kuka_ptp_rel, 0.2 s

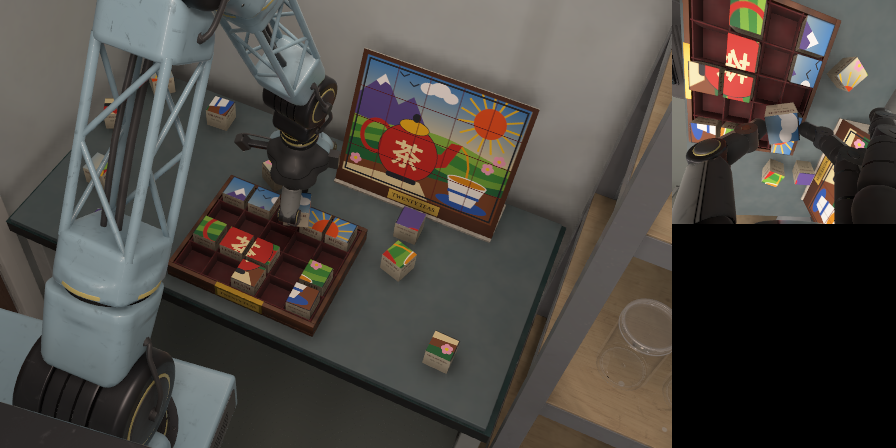R joints 6 26 -4 127 10 21 -21, 582 -79 132, 9 2 -100, 99 5 10, 41, tips 0 -35 176, 30 114 166, 0 30 178, -30 113 166. Torso joints 573. Base. Camera -281 -322 1242, 60 12 -79, 27 -96 6

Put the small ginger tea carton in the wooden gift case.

PTP_REL {A1 -7.06, A2 1.70, A3 -5.31, A4 -2.00, A5 1.93, A6 0.86, A7 12.54}
GRIP(26.8)
